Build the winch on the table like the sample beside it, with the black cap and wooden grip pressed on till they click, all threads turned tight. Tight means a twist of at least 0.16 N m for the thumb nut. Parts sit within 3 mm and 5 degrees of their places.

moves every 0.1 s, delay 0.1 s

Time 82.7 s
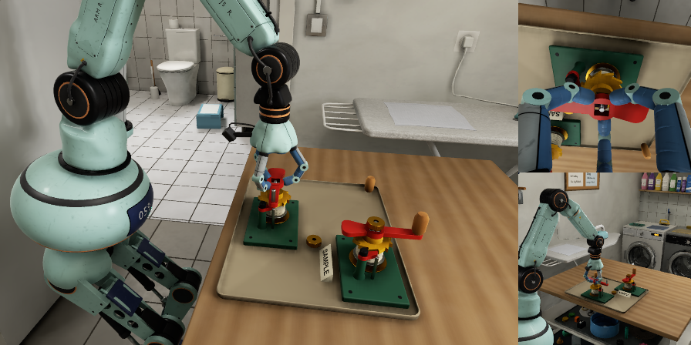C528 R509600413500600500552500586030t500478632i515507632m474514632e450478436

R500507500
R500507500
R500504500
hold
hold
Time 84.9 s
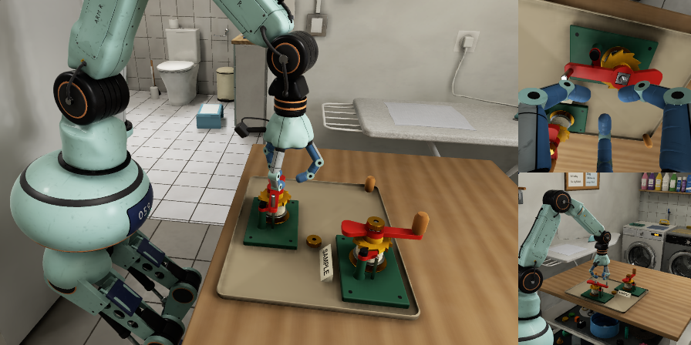C528 R520594402500600500543500590039t500473633i524513633m476514633e457483430

R528538469499491500500
R523535475499493499500
R515526483500496499500
R508514491499498499500
R503506497499499499500
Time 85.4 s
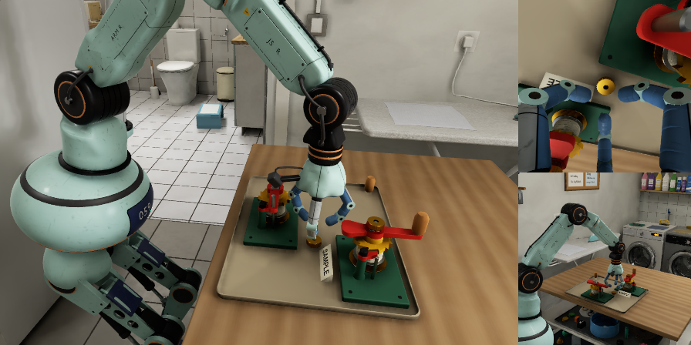C528 R532611389499600501531499595038t500473633i524513633m476514633e471497421

hold
hold
hold
R499503503
R498508506
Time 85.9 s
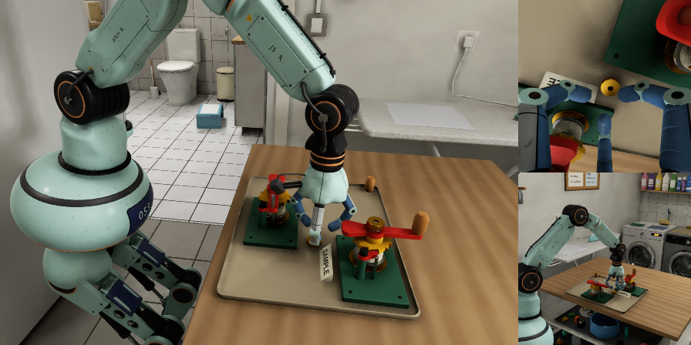C528 R532611389500600500531500595038t500473633i524513633m476514633e471497421

R498513506
R499515504
R499514502
R500509501
R500504500
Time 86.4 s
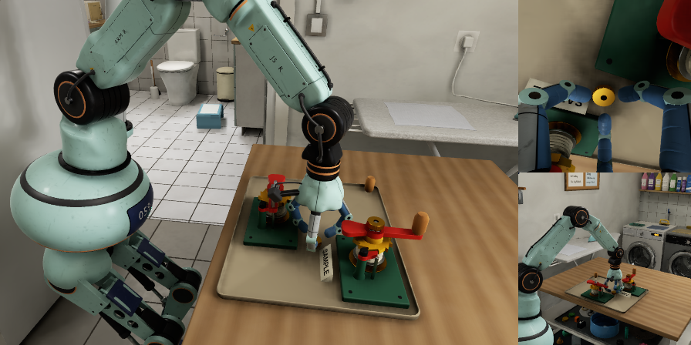C528 R531618391500600500531500595038t500473633i524513633m476514633e473499421

R500501500
Rt500504500i495498500m505497500
hold
Rt500504500i495498500
Rt500503500i495497500m505497500
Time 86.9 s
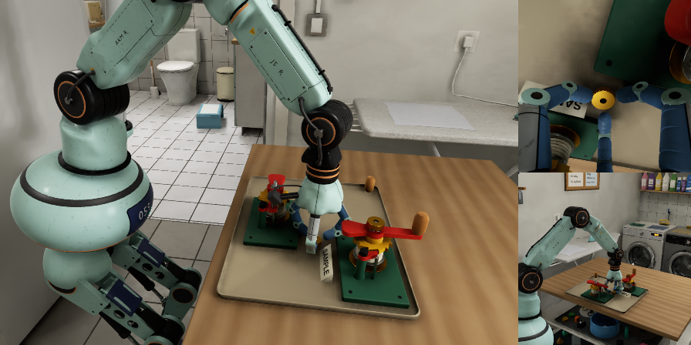C528 R531619391500600500531500595031t500476633i520512633m480512633e473499421

Rt500503500i496497500m505497500
Rt500498500i496497500m505497500
Ri500500499m505497500
Rt500502499i497498498m503498498
Rt500505498i495497496m505498496
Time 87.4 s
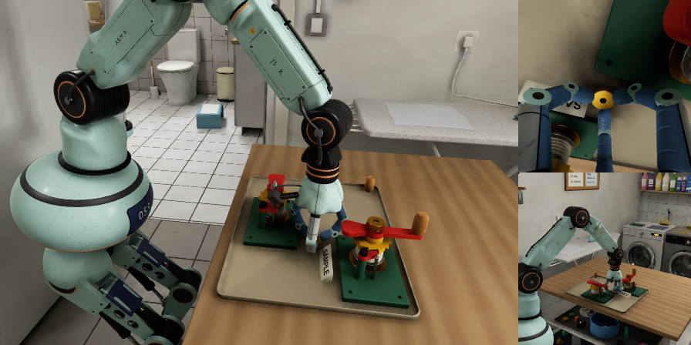C528 R531618391500600500531500595025t500476633i517510633m485508634e473499421

hold
Ri494497497m504498497
hold
hold
R500496500t500504498i495496497
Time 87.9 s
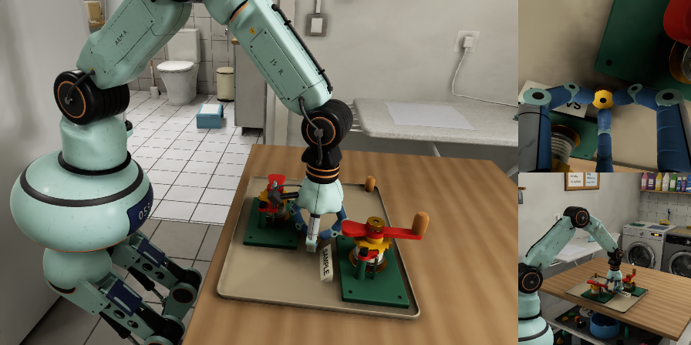C528 R531618391500600500531500595023t500478633i516510632m485508633e473499421

R500489500500499500500
R497478503500494500500i494496497m505497497
R492469508500487500500t500505497i493496496m506497496
R485464517500476500500
R479463524500465500500t500506497i492495495m507496496
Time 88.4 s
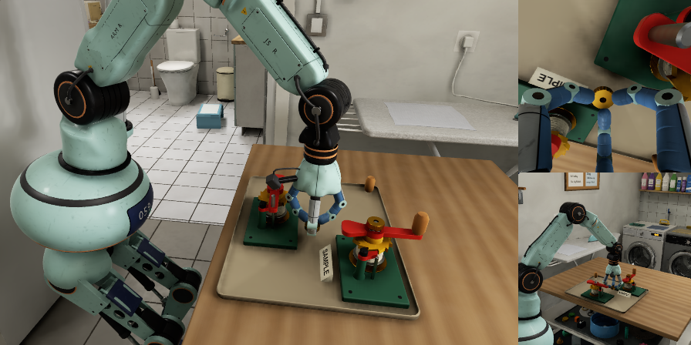C528 R528606395500600500511500599023t500478633i516510633m485508633e466491426

R475464528500457501500t500507496i491494494m508496495
R473468529500454501500m509495495
R474476528500455501500t500508495i490494493m510495494
R477486526500460501500
R483494519500471500500t500509495i488493492m511494493
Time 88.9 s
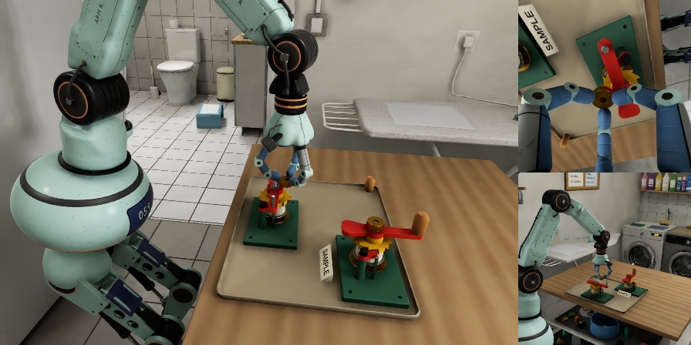C528 R514591410500600500435500576023t500478633i516510633m485508633e449477436

R490498511500482500500
R496500505500491501500
hold
R500500500
R500500500501501500500
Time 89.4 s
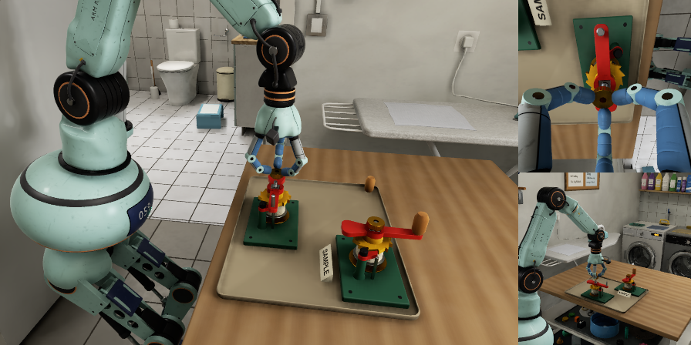C528 R511591413500600499423500564023t500478633i516510633m485508633e446476437

hold
R500500499500500500500
hold
R499502500501500501500
R498504500502500502500
R498506499
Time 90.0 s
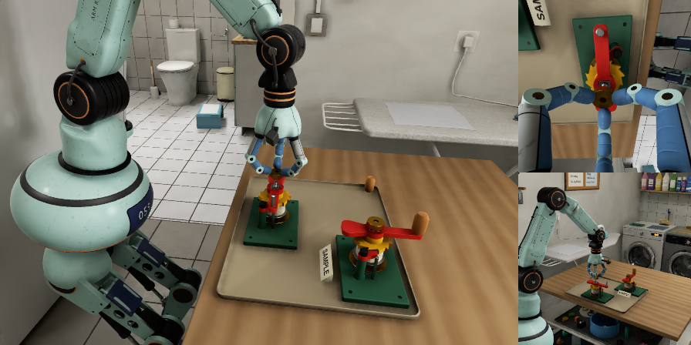C528 R511591413499600501423499564023t500478633i516510633m485508633e447476437

R499507499
R500508500
R500507500
R500505500t500508495i490494493m509496494
Rt500507496i491495494m508497495
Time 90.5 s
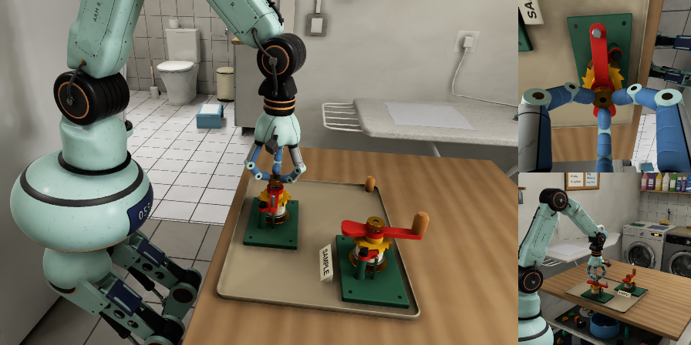C528 R511595413498600502423498564023t500478633i516510633m485508633e449478436

Ri490494493m509496495
Rt500508495i489493492m510495494
R499502500500503500500t500509495i488492492m511495494
R500502500500517500500
R500502500500532501500
R500502499500545501500
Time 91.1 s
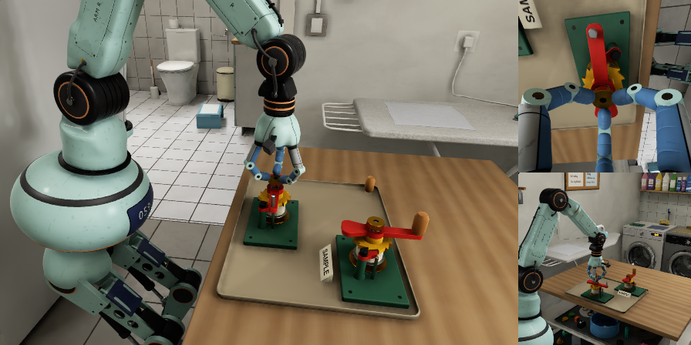C528 R511595413499600502435498576023t500478633i516510633m485509633e449478436

R500502499500554501500
R500502499500557501500
R499502499499557502500
R499502499499558502500
R499502499500558501500
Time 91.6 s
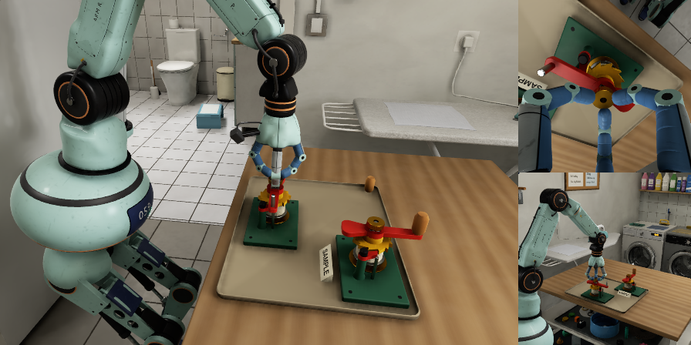C528 R511595413499600502529499596023t500478633i516510633m485509633e449478436

R498502499500558501500
R498502499500557502500
R498502499500557502500
R497502499500557502500
R497502500499557502500
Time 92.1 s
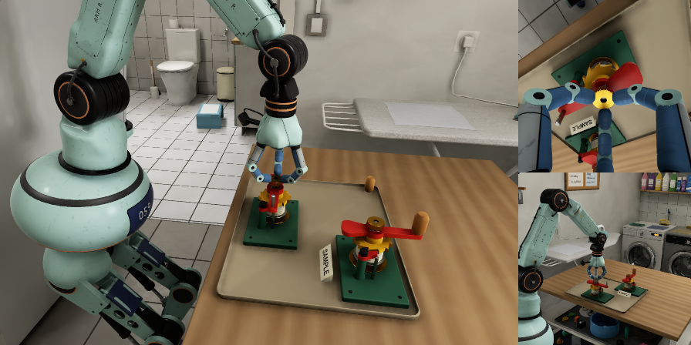C528 R512595412499600502598500520023t500479633i516510633m485509633e449478436

R497502500499558502500
R497502500500557501500
R497502501500557501500
R497502501500557502500i487492490m510494494
R497502501500557502500
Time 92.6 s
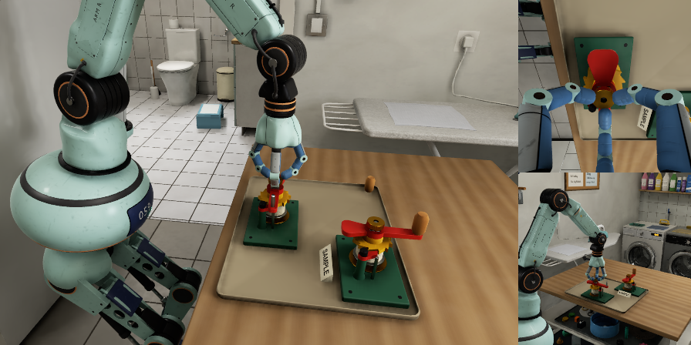C528 R511595412499600502564502424023t500479633i516510633m485509633e449478436

R497502501500557502500
R497502502500558501500
R498502502500557501500
R498502502500557501500
R498502502500557501500
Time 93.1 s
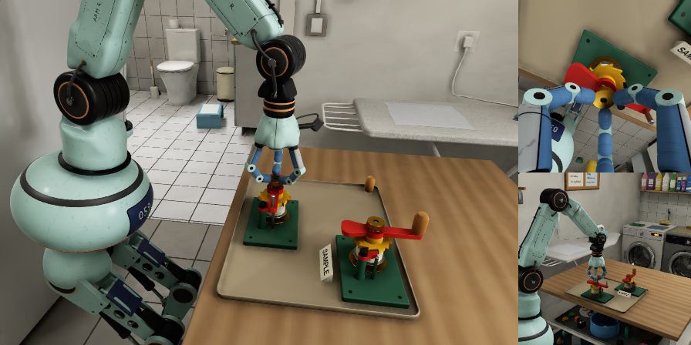C528 R511595412499600502464501407023t500479633i516510633m485509633e449478436

R499502502500557501500
R499502502500557502500
R499502502500557502500
R500502502500551501500
R500502501499540501500
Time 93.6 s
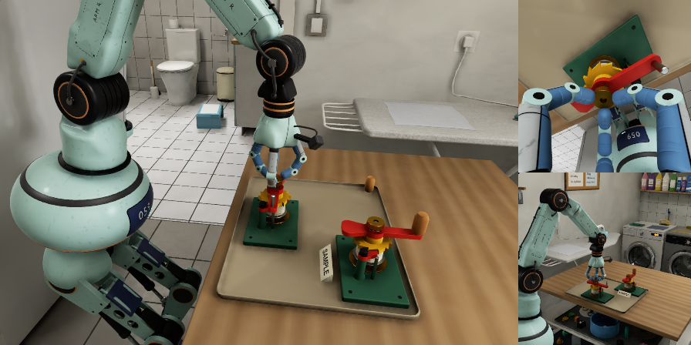C528 R511595412499600502401499485023t500478633i516510632m485509633e449478436

R500502501500524501500
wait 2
Rt500507496i490494494m508496496
Rt500502499i496498498m503499499
Rt500499500i501500500m499501500
Rt500497500i503502500m497502500
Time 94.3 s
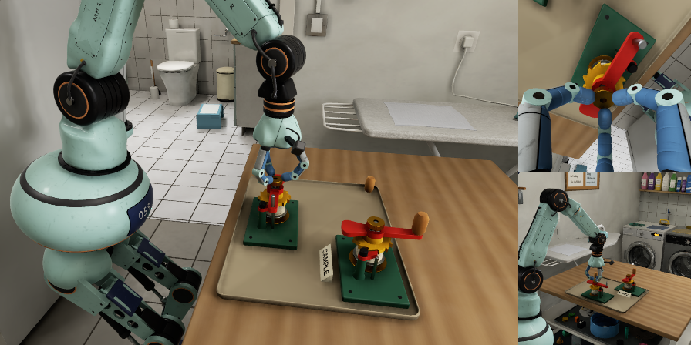C528 R511595412499600502401498514023t500478632i516510632m485509633e449478436

Rt500494500i505503500m495503500
Rt500494500i506503500m492504500
Rt500498500i504502500m495503500
Rt500501500
hold
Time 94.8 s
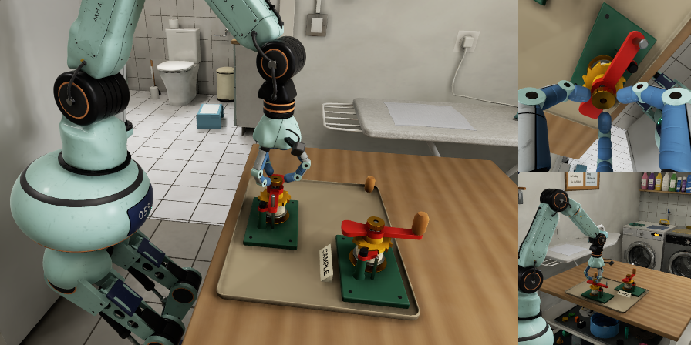C528 R510596413498600502401498514036t500473632i522513632m478513633e449478436

hold
R500500500500498500500
R499500500500484499500
R499500500500467499500
R500501499500454499500
R500501499500446499500
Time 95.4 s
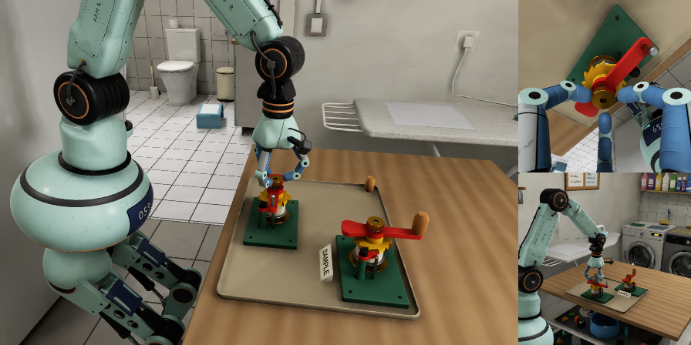C528 R510596413499600502402499480036t500474633i522513632m478513633e449478436

R500501499500444499500
R500501499501444499500
R500501499501443499500
R500500499500443499500
R501500500500443499500
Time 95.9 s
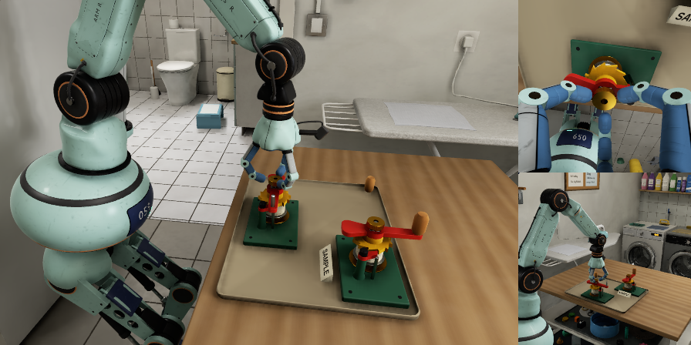C528 R510596412499600502470502405036t500474633i522513632m478513633e449478436

R501501500501443499500
R501501500501443499500
R501501500500444499500
R500501500500443499500
R500501500501442499500
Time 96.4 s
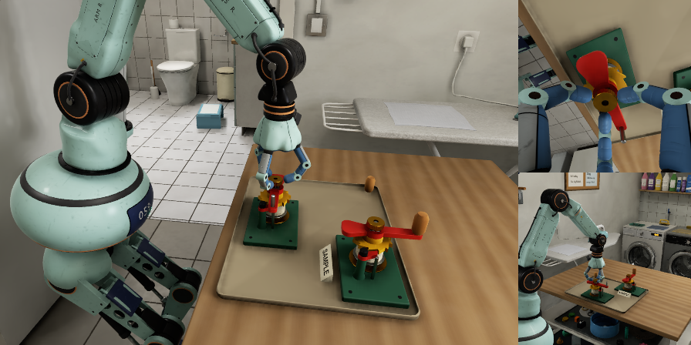C528 R511597412499600502569502428036t500474633i522513632m478513633e450478435

R501500500501443499500
R501500500500444499500
R500501501500442499500
R500501501500442499500
R500501501501443499500
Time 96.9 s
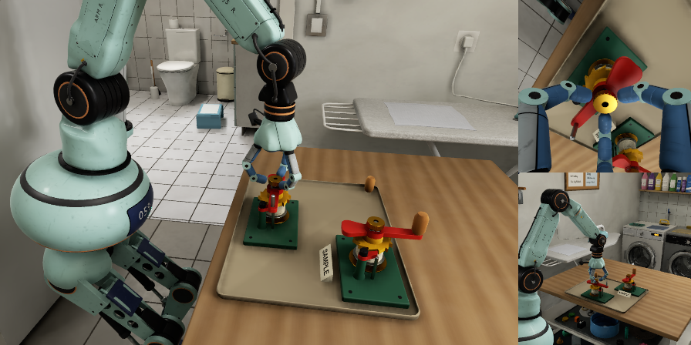C528 R511597412499600502596501527036t500474633i522513632m478513633e450478435

R500500501501443499500
R500500500500444499500
R500501501500443499500
R500501501500443499500
R500501500500443499500
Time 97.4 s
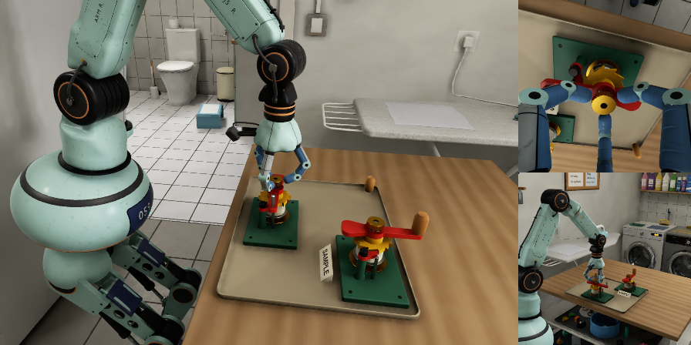C528 R511598413498600502522498598036t500474633i522513632m478513633e451478435

R499500500501443499500
R499500500501444499500t500506500i496497500m505497499
R499501500500450499500
R500501500500460499500
R500500501500476500500t500499499i496498500m504497500
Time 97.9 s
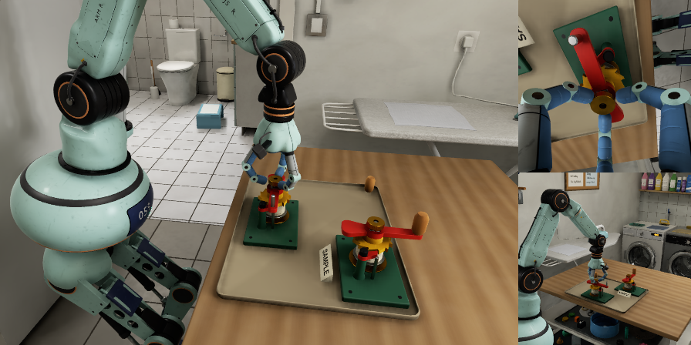C528 R511598412498600502429498571028t500477633i519511633m482511632e451478435

R499500501500492500500t500498499i496498500m500499500
Ri498499500m499500500
Rt500504498i497498498m503499498
R501500500500503500500t500508497i494497496m508496496
R501500500500517500500t500505498i497498497m505497497
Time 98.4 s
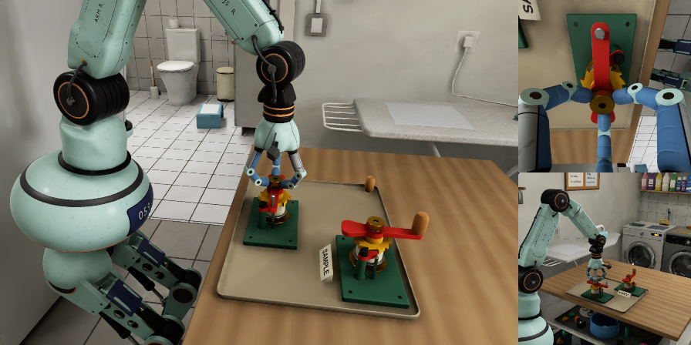C528 R510598413498600502420497560027t500476632i517510633m482510632e450478436

R500500500500533500500t500505498i496497497m505497497
R500500500499546501500t500505498i494497496m505496497
R500500500499553501500i493496496m506495496
R500500500500556501500t500507497i492496495m507494495
R500500499500558501500t500507496i491495494m508493494
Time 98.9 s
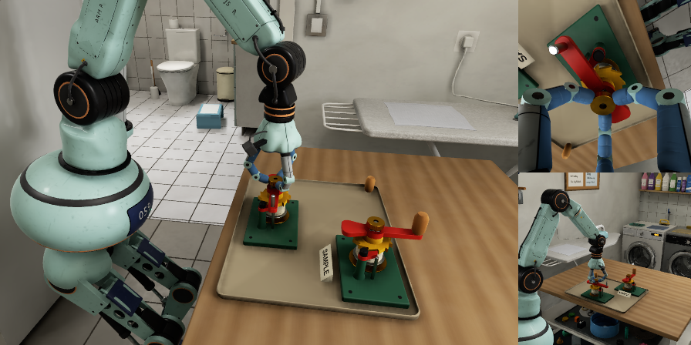C528 R511598413499600502473498596024t500478632i517509632m484510632e451478436

R500500499500558501500t500508496m509493494
R500500499500557501500
R499499499500557501500
R499499499499558502500
R499500499499557502500
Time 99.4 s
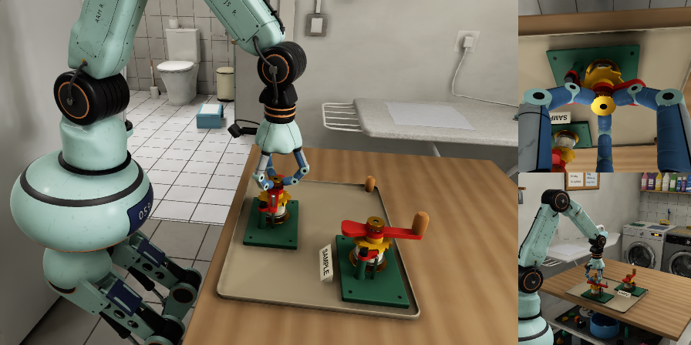C528 R511598412499600502580500560024t500479632i516510632m483510632e451479435

R498500499500557501500
R498500499500558500500
R498500499500558501500
R498500500500557501500
R498500500500557501500
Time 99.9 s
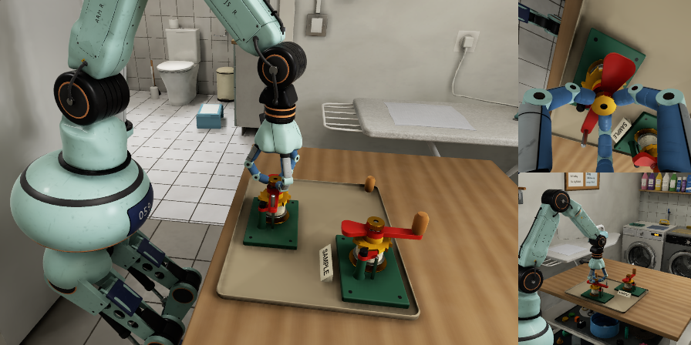C528 R511598412499600502595502468024t500479632i517510632m484510632e451479435

R497500500500557501500
R497500500499557501500
R497500501499558502500
R498500501500557501500i490494493m507492494
R498500501500557501500
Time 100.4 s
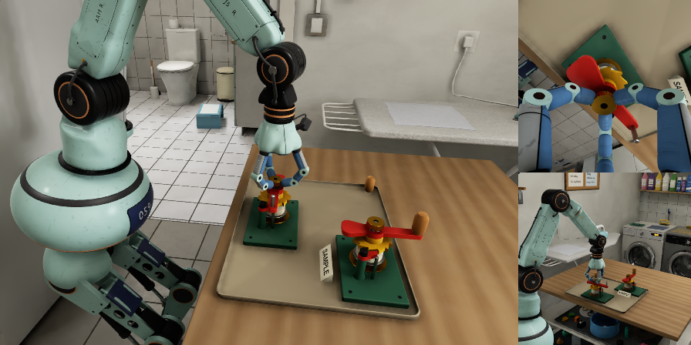C528 R511598412498600502506502400024t500479632i517510632m485510632e451479435

R498499502500558501500
R498500502499558501500
R499500502499558501500
R499499502500557501500
R499499502500556501500
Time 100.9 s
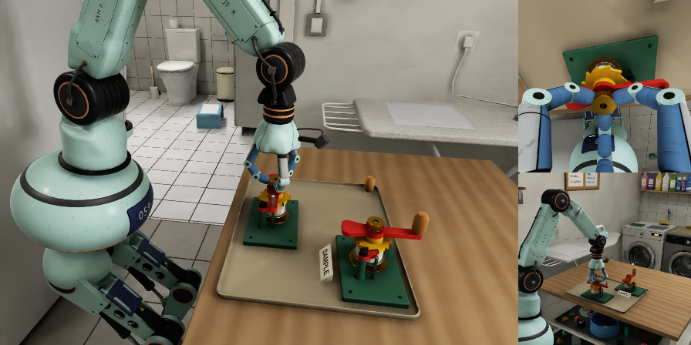C528 R511598412499600502414500448024t500478632i517509631m484509631e451479435

R499500502499550501500
R500500501499540501500
R500499501500523501500
R500499501500508500500
hold
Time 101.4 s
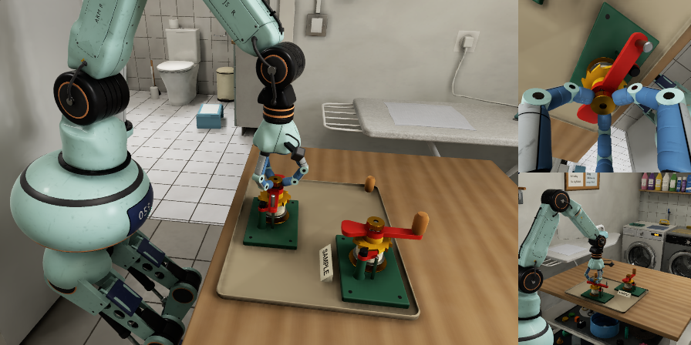C528 R511598412498600502401498516024t500478632i517509631m484509631e451479435

hold
Rt500504498i495497497m504496497
Rt500501500i499500500m501500500
Rt500498500i502501500m498501500
Rt500496500i503502500m497502500
hold
Rm498501500
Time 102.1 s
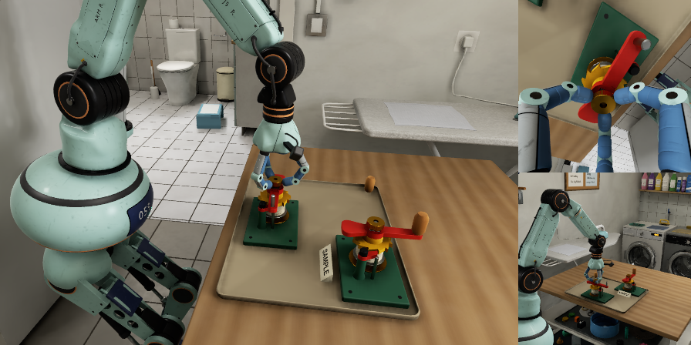C528 R511598413499600502401498516030t500475633i520511632m482510632e450478435

Rt500500499i501501500m497501500
Rt500501500i501501500m497501500
R500500500500491500500
R499500500500475500500i501501501m499501501
R499501499500460499500m499501501
R500500499501450499500
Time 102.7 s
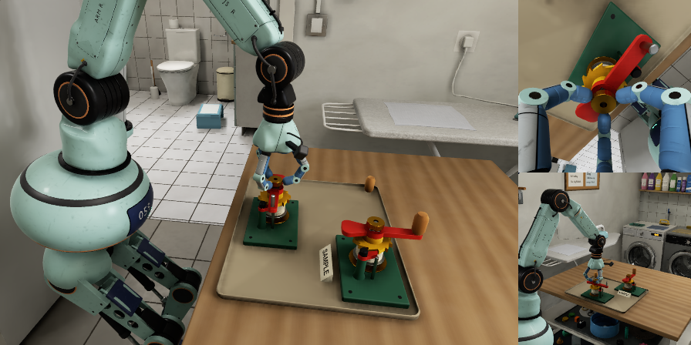C528 R510598413498600502400498499034t500475633i521512632m479512632e450478435

R500500499501445499500
R500500499500443499500
R500500499500443499500
R500500500501442499500
R501500500501442499500
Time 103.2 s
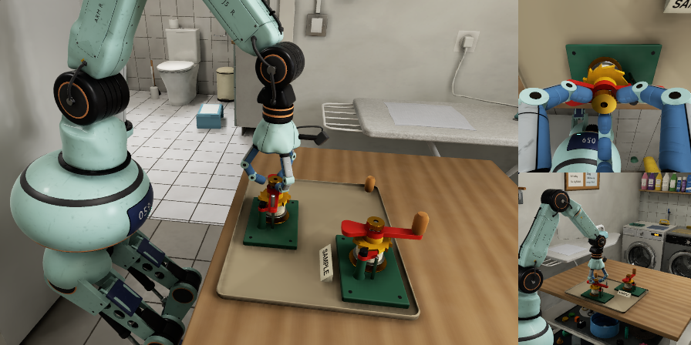C528 R510598412498600502458501409034t500475633i522512633m478513633e451478435

R501500499500443499500
R501500499500443499500
R501500500501443499500
R501500500501443499500
R500500500501443499500
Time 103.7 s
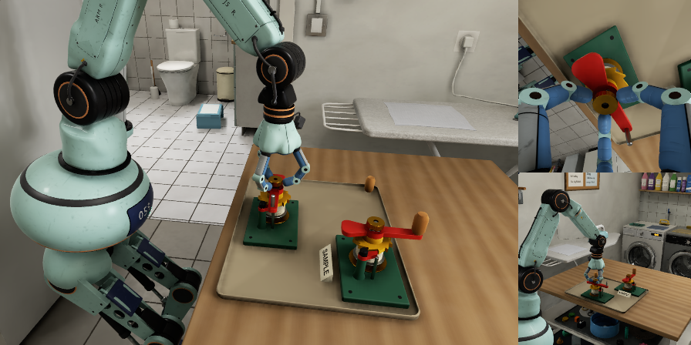C528 R511598412499600502561503421034t500475633i522512633m478513633e451479435

R500500500500443499500
R501500500500443499500
R501500501501443499500
R501500501501443499500
R500500501500443499500
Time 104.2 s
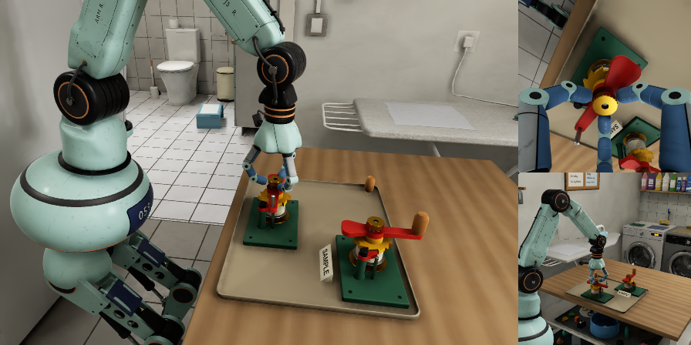C528 R511598412499600502600501506034t500475633i522512633m478513633e451479435

R500500501500443499500
R500500501500443499500
R500500500501442499500
R499500500501442499500
R499500500500443499500
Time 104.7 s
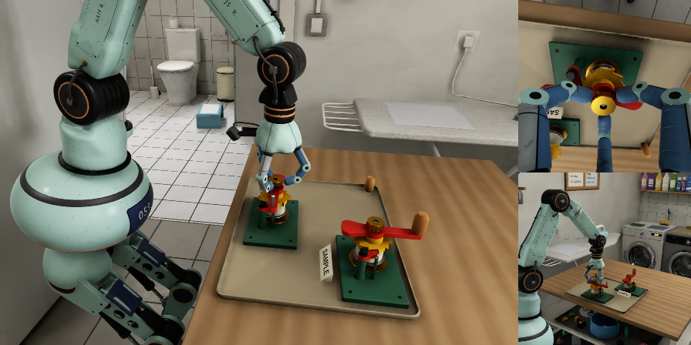C528 R511598412499600502531498595034t500475633i522512633m478513633e451479435

R499500501500443499500
R500500501500443499500
R500500500501447499500t500505500i496498500m504498500
R499500500501454499500
R499500500500467499500t500501500i496497500m504497500
